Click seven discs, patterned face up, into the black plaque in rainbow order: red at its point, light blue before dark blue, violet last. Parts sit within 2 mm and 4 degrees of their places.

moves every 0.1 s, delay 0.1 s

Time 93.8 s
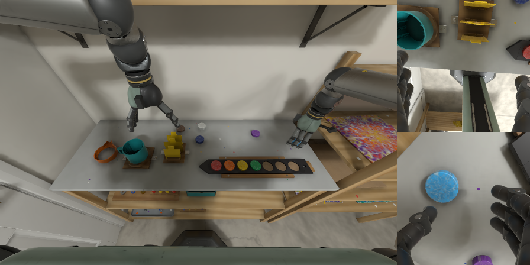C547 R625626359499600499442499418067t500457645i523541647m500542647r477542647e626534288 L464577333501600499600499499126t500576645i523426647m500426647r477426647e405489285

R516499505
hold
R499498499
hold
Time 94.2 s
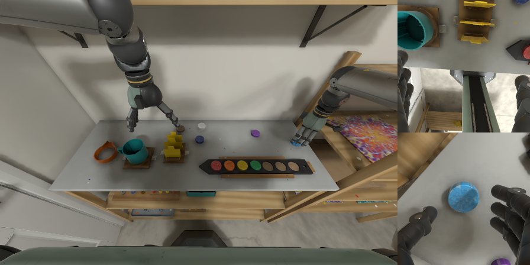C547 R631626362500600500438500422067t500457645i523541647m500542647r477542647e624535290 L464577333501600499600499499126t500576645i523426647m500426647r477426647e405489285

R499500499500501500500t500502500i500498500m500498500r500498500
R499507499t500505500i500495500m500495500r500495500
R500514498t500509500i500491500m500492500r500491500
R500516497t500511500i500489500m500489500r500489500
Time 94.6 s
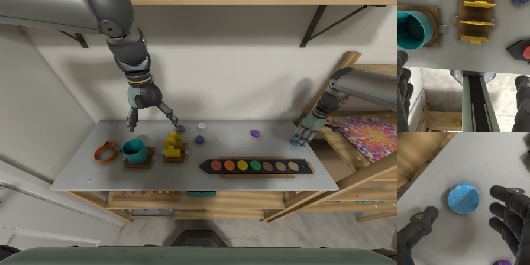C547 R631629361500600500437500422059t500461645i523537647m500538647r477537647e624537290 L464577333501600499600499499126t500576645i523426647m500426647r477426647e405489285

R499514498t500507500i500494500m500493500r500494500
R498509498t500505500m500497500
R499505499t500501500i500499500m500499500r500499500
R499502499t500504500i500496500m500496500r500495500
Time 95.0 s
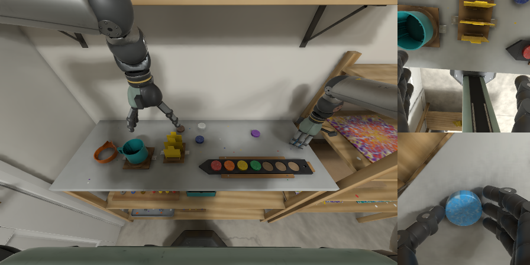C547 R631634361500600500437500422046t500467645i523531647m500531647r477532647e624539291 L464577333501600499600499499126t500576645i523426647m500426647r477426647e405489285

R499501499t500505499i500497500m500497500r500497500
Rt500511497i500495499m500494499r500495499
Rt500516495i500493498m500491498r500494498
Rt500514497i500495499
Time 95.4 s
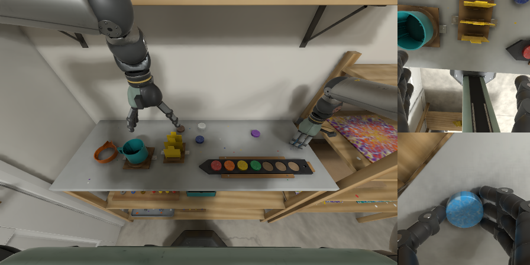C547 R631635361500600500437500422043t500472644i523526646m500532647r477526646e624539291 L464577333501600499600499499126t500576645i523426647m500426647r477426647e405489285

Ri500495499m500487497r500495499
R499497498t500509498i500498500m500487498r500497500
R499486498t500508498i500499500m500490498r500498500
R496475497500499500500t500506499i500501501m500491499r500499500
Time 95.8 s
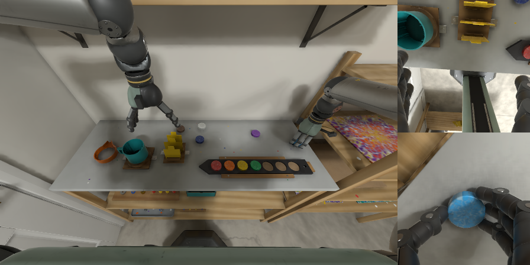C547 R631633361500600500437500422042t500473644i523523645m500533647r477525646e624538290 L464577333501600499600499499126t500576645i523426647m500426647r477426647e405489285

R483474489501494500500t500505499i500502500
R470481479500488500500t500504499i500502500m500492499r500501500e510486483
R462489472500485500500t500503499i500502500
R457495470500484500500
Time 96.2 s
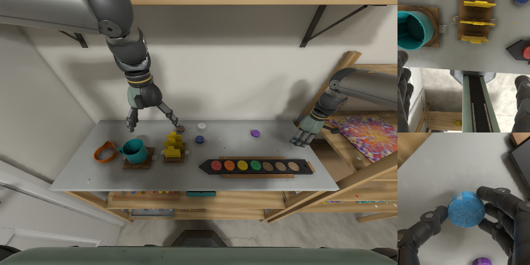C547 R620625354500600501449501414043t500472644i523525646m500533647r477525646e629533283 L464576333501600499600499499126t500576645i523426647m500426647r477426647e405489285

R457499469500484500500m500490498
R456499470499483500500t500505499r500499500
R455499469499483501500t500506499i500499500m500490498
R455499468500483501500e501498497
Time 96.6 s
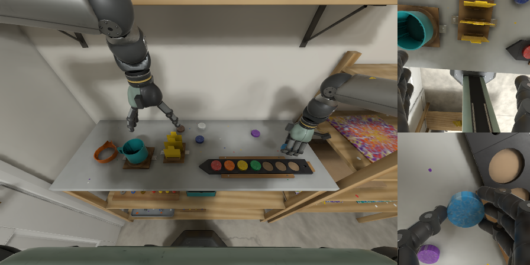C547 R604625343501600500469501405043t500471644i523525646m500532647r477525646e632533278 L464576333501600499600499499126t500576645i523426647m500426647r477426647e405489285

R456499468500483501500t500507499e499494499
R458499470499484500500e497495504
R465499475499486500500e497499506
R475499482500490501500t500505499m500492499e496498505
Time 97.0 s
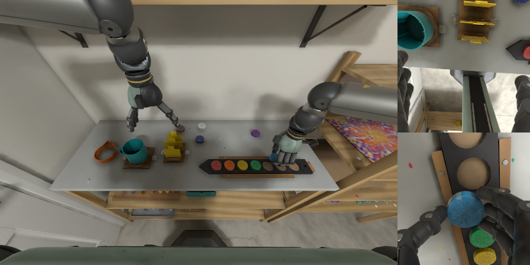C547 R586625330501600500493501400043t500471645i523524646m500532647r477525646e632532278 L464576333501600499600499499126t500576645i523426647m500426647r477426647e406489285

R486499490500495501500t500504499i500501500e498499503
Rm500493499e498499502
Rt500503499r500501500
R500499499m500491498
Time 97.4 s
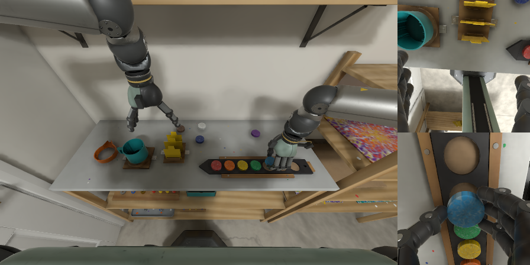C547 R581625327500600501500501400043t500471645i523525646m500532647r477525646e632531278 L464576333501600499600499499126t500576645i523426647m500426647r477426647e406489285

R500500499t500504499
R499506499t500506499i500499500r500499500
R499511499t500507499m500491499
R500513499t500508498r500498500
